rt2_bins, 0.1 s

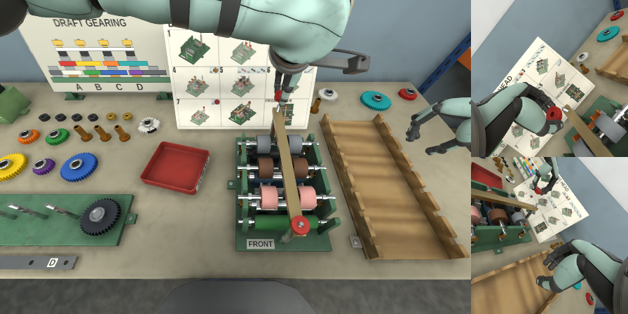R 415 -343 191, -1 0 -100, 91 42 -1, 21, tips 13 22 104, 18 56 105, 3 56 105. L 531 -100 206, 1 0 -100, -100 9 -1, 23, tips 12 -21 104, 17 -56 105, 3 -56 105. Base. Head 0 42. Camera 200 -3 461, 56 0 -83, 0 -100 0

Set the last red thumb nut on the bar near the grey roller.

0 128 128 128 128 128 128 187 128 128 128 128 128 128 128 128 128 128 128 128 128 128 128 231 128 128 128 128 128 128 128 128 128 138 126 128 128 128
